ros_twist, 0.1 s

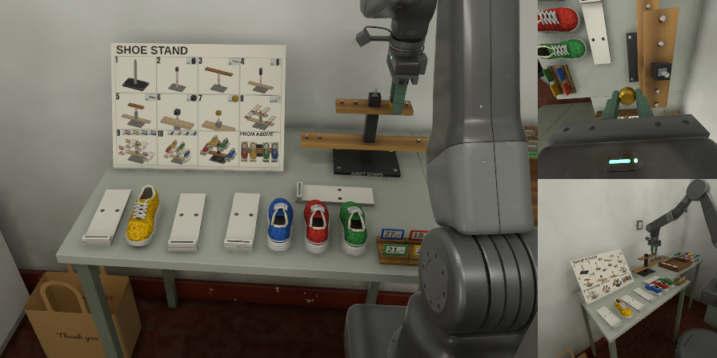R 621 5 199, 0 0 -100, 100 0 0, 28. Base. Camera -324 223 687, 80 5 -60, 6 -100 0

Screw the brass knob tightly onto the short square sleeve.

twist: {linear: {x: 0.136, y: 0.084, z: 0.134}, angular: {x: 0.00, y: 0.00, z: 0.00}}
gripper: {position: 0.018}
cmd_vel: {linear: {x: 0.000, y: 0.000}, angular: {z: 0.00}}
